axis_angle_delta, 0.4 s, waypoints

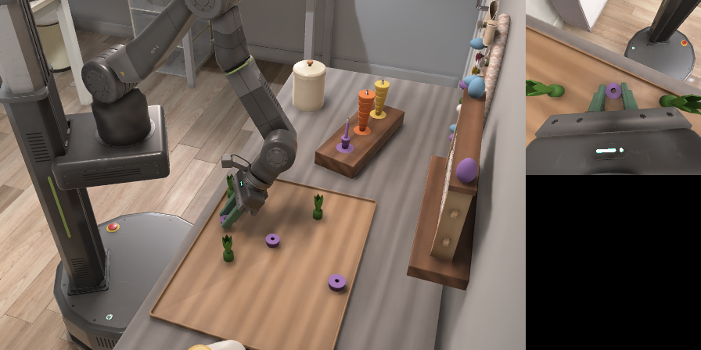R 297 -364 24, -57 0 -82, 0 100 0, 27. Base. Camera 229 -1293 934, 13 76 -64, 98 -18 -1

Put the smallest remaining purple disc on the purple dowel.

position: 0.1 0.1 1.5; rotation: -0.10 0.36 0.93 0.3; gripper: 1.7
base: 0.0 0.0 0.0
